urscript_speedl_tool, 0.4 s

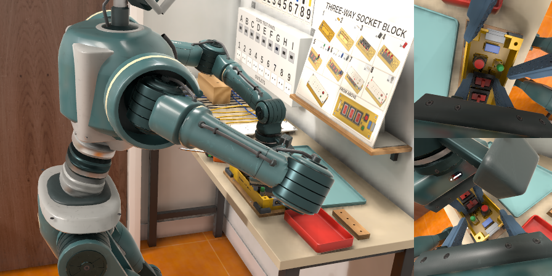R 206 674 1291, 11 69 72, 99 0 -16, 73. L 190 699 1353, 0 100 0, -94 0 -33, 44. Base. Camera 732, 2 39 92, 100 -6 0

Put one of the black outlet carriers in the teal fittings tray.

speedl(in_tool([0.000, 0.000, 0.000, 0.00, 0.00, 0.00]), a=5) # right
rq_move(86) # right
speedl(in_tool([0.000, 0.000, -0.018, 0.01, 0.00, 0.00]), a=5) # left
rq_move(183) # left
set_base([0.000, 0.000, 0.000])
